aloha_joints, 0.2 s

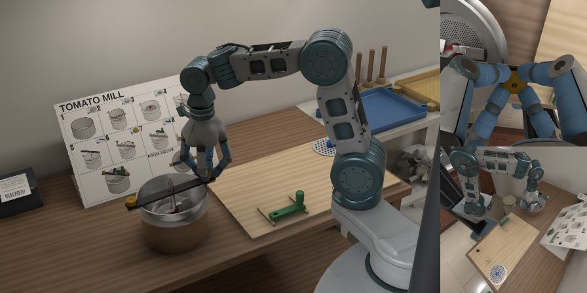R joints 15 -45 11 99 0 70 169, 539 135 151, 0 0 -100, -76 -65 0, 20, tips 0 -18 157, 19 0 157, 0 21 156, -19 0 157. Torso joints 556. Camera -303 773 861, 66 -54 -52, -66 -75 -6
[0.269, -0.779, 0.188, 1.737, -0.006, 1.215, 2.954, 0.12, 0.000, -0.018, 0.157, 0.019, 0.000, 0.157, 0.000, 0.021, 0.156, -0.019, 0.000, 0.157, 0.556]

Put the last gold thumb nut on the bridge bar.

[0.270, -0.780, 0.190, 1.735, -0.006, 1.216, 2.937, 0.14, 0.000, -0.020, 0.157, 0.021, 0.000, 0.157, 0.000, 0.023, 0.156, -0.021, 0.000, 0.157, 0.556]
